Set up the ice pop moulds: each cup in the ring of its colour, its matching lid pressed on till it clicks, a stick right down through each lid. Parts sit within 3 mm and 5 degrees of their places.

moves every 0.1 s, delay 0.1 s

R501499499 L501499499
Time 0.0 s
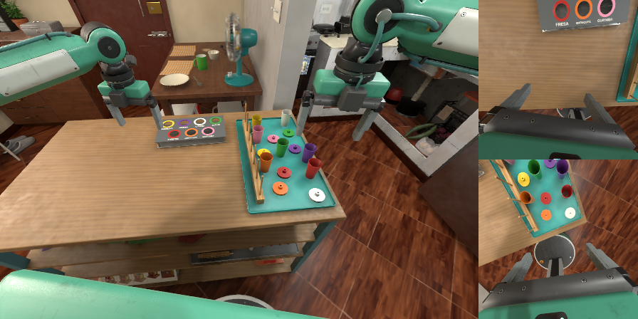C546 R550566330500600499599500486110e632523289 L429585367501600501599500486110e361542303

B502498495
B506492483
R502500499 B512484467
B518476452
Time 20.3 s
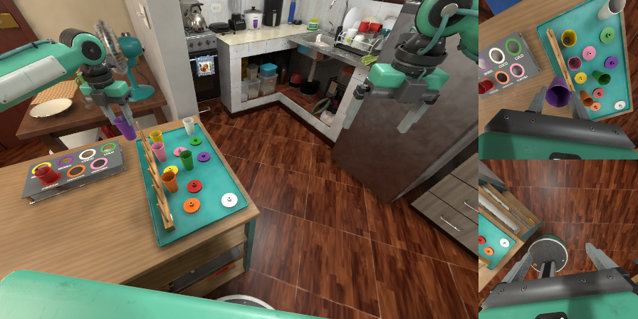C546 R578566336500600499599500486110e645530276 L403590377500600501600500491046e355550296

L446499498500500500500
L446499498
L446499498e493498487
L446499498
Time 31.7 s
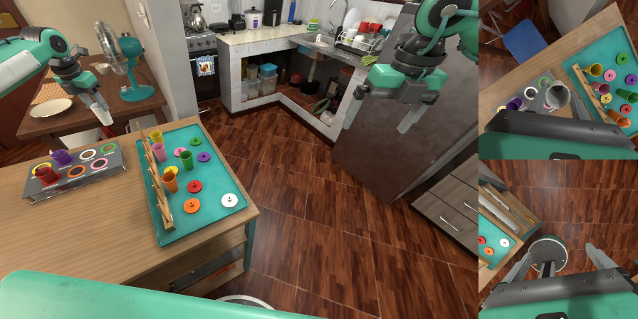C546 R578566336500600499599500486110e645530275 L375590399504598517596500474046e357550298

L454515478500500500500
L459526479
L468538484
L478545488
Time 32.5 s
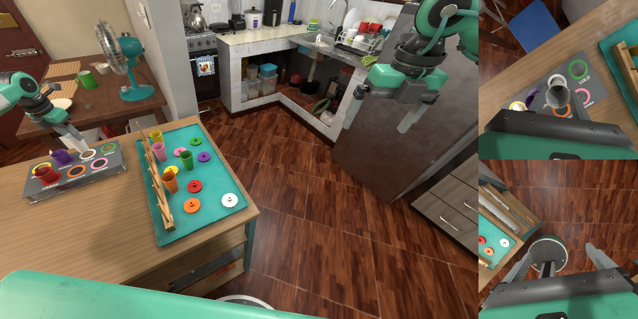C546 R578566337500600499599500486110e645530276 L349615387504598517596500474046e349558284

hold
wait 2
L501499499
hold
L502499499
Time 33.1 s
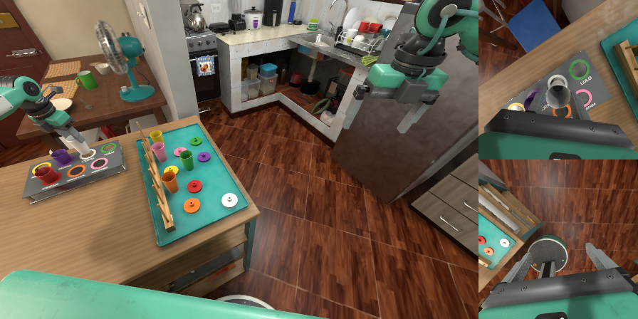C546 R578566337500600499599500486110e645530276 L349616388504598517596500474046e349558284

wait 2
L501498499
hold
L501501500
Re499501502 L500506500e502498504
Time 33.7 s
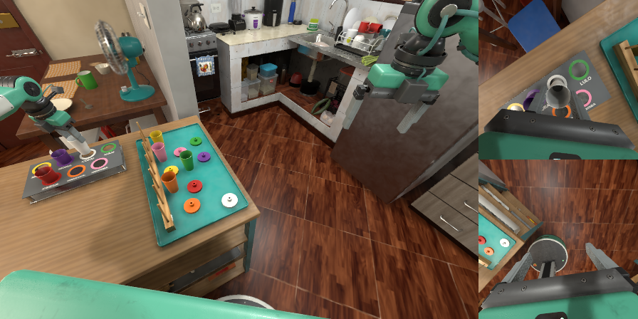C546 R578566337500600499599500486110e645530276 L349616388504598517596500474046e349558285

L500514500
L500522500
L501524499
L500518499
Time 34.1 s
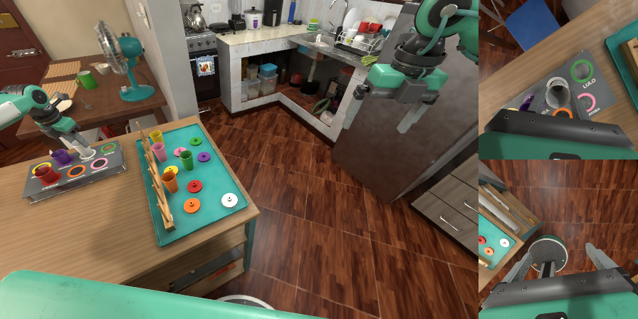C546 R578566337500600499599500486110e645530276 L349624388504598517596500473046e349559285

L500509498500500500516
L501503498
hold
hold
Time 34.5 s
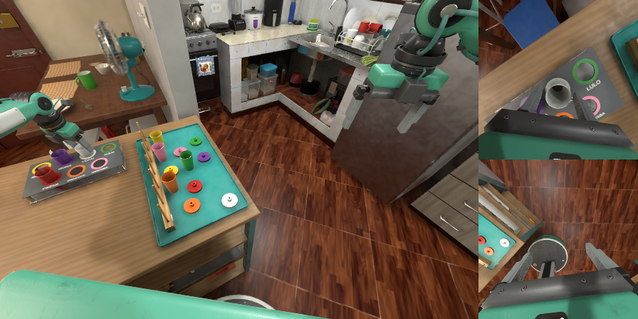C546 R578566337500600499599500486110e645530276 L349628388505598517596500473062e350560286

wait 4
L501497499
hold
hold
hold
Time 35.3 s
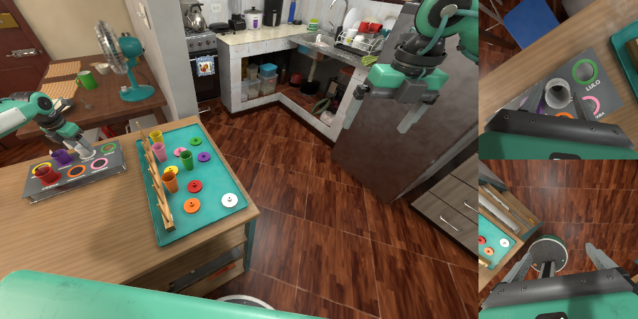C546 R578566337500600499599500486110e645530276 L349628388505598517596500473062e350560286

L500488499
L502476499
L511464499500498500500
L521459498499496500500
